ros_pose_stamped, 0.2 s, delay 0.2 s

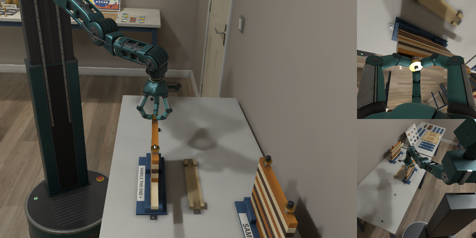R 607 196 226, 20 -14 -97, 81 -54 25, 22, tips 0 -21 136, 16 9 135, -16 9 136. Base. Camera 1570 -326 864, -73 47 -50, 52 85 6
pose: {position: {x: 0.6074, y: 0.1962, z: 0.2264}, orientation: {x: 0.875, y: 0.468, z: 0.057, w: 0.112}}
gripper: {position: 0.0221}
thumb: {thumb_x: 0.0000, thumb_y: -0.0214, thumb_z: 0.1356}
index: {index_x: 0.0158, index_y: 0.0091, index_z: 0.1355}
middle: {middle_x: -0.0159, middle_y: 0.0092, middle_z: 0.1361}
base: {forward: 0.0000, left: 0.0000, turn_left: 0.000}

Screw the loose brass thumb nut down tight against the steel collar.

pose: {position: {x: 0.6048, y: 0.1949, z: 0.2271}, orientation: {x: 0.991, y: 0.038, z: 0.003, w: 0.127}}
gripper: {position: 0.0071}
thumb: {thumb_x: 0.0000, thumb_y: -0.0157, thumb_z: 0.1326}
index: {index_x: 0.0068, index_y: 0.0041, index_z: 0.1305}
middle: {middle_x: -0.0049, middle_y: 0.0042, middle_z: 0.1291}
